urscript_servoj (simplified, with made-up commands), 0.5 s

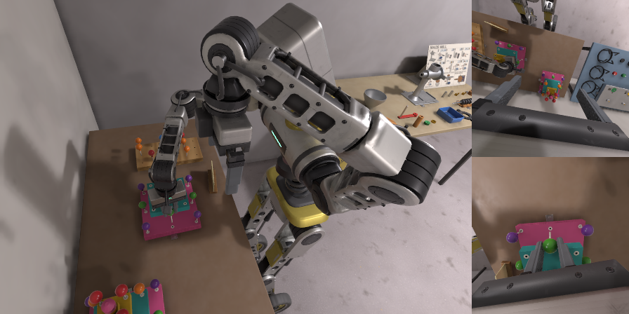R joints 81 16 -95 87 82 -82 153, 446 -23 137, 0 0 -100, 99 15 0, 26. L joints 166 30 -130 78 148 -112 37, 345 209 606, 0 0 -100, 0 100 0, 110. Torso joints 463. Base. Camera 451 530 962, -27 -65 -71, -95 29 9
right: servoj([1.4112, 0.2872, -1.6605, 1.5177, 1.4272, -1.4272, 2.6669])
right: rq_move(194)
left: servoj([2.8901, 0.5169, -2.2705, 1.3671, 2.5762, -1.9508, 0.6375])
left: rq_move(0)
set_torso([0.463])
set_base([0.000, 0.000, 0.0000])

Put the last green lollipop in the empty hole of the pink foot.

right: servoj([1.3780, 0.2856, -1.6752, 1.4993, 1.3980, -1.3985, 2.6561])
right: rq_move(201)
set_base([0.000, 0.000, 0.0004])
